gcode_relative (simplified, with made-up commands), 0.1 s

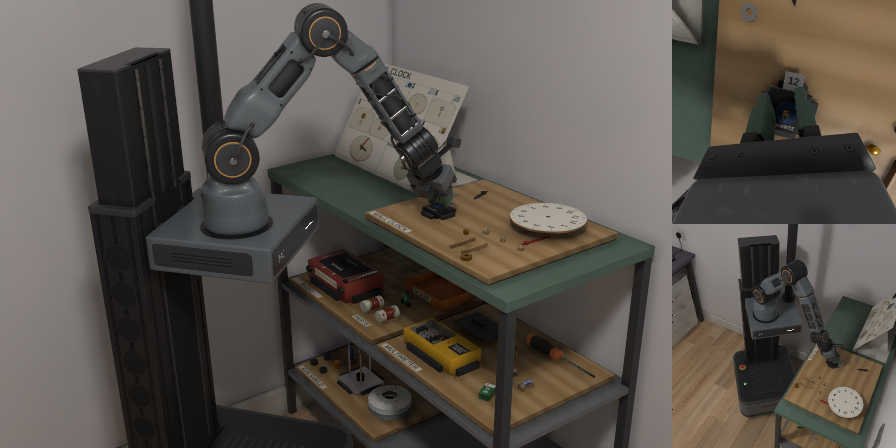R 449 307 57, 18 54 -82, 95 -32 0, 27. Base. Camera 793 -1488 765, -30 87 -39, 95 31 -4

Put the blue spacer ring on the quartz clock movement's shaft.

G91 G1 X0.0 Y0.0 Z-0.4 A0.0 B0.0 C0.0 S0.0
